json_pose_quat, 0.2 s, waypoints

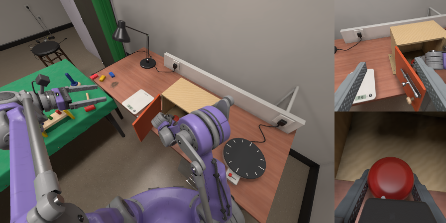R 472 -87 57, 45 -42 -79, -68 -73 0, 61. L 402 255 435, 54 -74 -39, -80 -60 2, 80. Camera 28 -5 819, 57 -4 -82, -6 -100 0
{"right": {"position": [0.472, -0.087, 0.057], "rotation": [0.118, 0.880, -0.347, 0.301], "gripper": 0.061}, "left": {"position": [0.402, 0.255, 0.435], "rotation": [0.254, 0.747, -0.372, 0.489], "gripper": 0.080}}

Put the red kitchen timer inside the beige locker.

{"right": {"position": [0.499, -0.114, 0.050], "rotation": [0.119, 0.880, -0.346, 0.303], "gripper": 0.051}, "left": {"rotation": [0.254, 0.748, -0.371, 0.488]}}
